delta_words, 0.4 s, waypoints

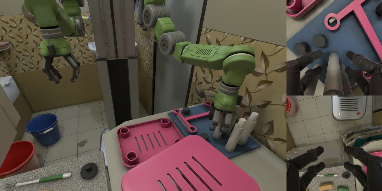R -302 255 521, 0 100 0, 98 0 18, 39, tips 18 -28 147, 18 27 146, -18 27 146, -18 -27 146. L 283 410 427, 0 100 0, 31 0 95, 46, tips 18 31 146, 18 -31 146, -18 -31 146, -18 31 146. Base. Camera 487, 0 55 84, 100 1 0

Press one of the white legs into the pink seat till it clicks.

R right 0 tipaway 0 open 1t500500500i500501500m500501500r500499500 L down 2 tipaway 0 open 1t500499500i500500500m500513501r500487501 B500500500
